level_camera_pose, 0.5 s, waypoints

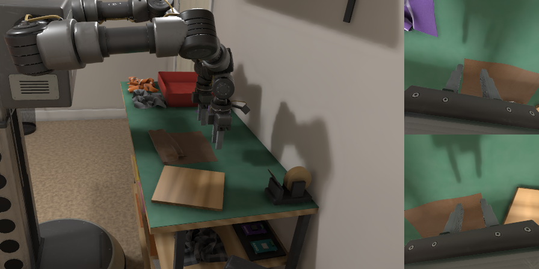R 97 548 1056, 0 100 1, 24 1 -97, 36. L 44 548 1244, 0 100 0, 24 0 -97, 36. Base. Camera 608, 4 44 90, 100 -8 0
R524637514500600501524501403036 L511637561500600500524500403036 B500500500

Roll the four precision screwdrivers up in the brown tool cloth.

R525649514500600501524501403036 L512649560
